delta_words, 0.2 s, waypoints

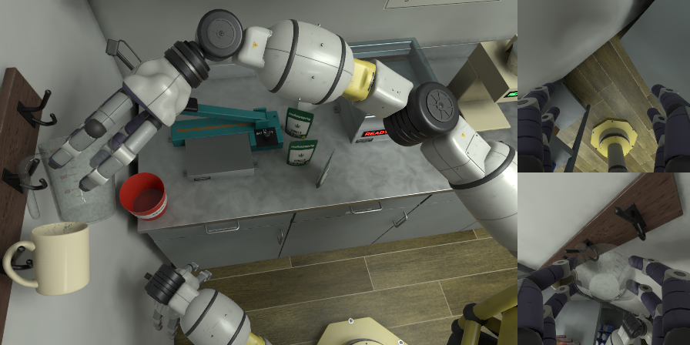R -305 549 312, -73 32 -61, -29 66 70, 106, tips 29 -66 234, 29 66 235, -29 63 235, -29 -63 234. L -226 1315 157, 0 100 0, 48 0 88, 202, tips 29 117 235, 29 -117 234, -29 -117 234, -29 117 234. Camera 2019, 3 89 46, 100 -4 0

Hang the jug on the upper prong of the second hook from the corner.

R left 2 down 4 near 1 tipnear 1 tipleft 1 close 14t500511499i500482498m500483498r500516498 L right 0
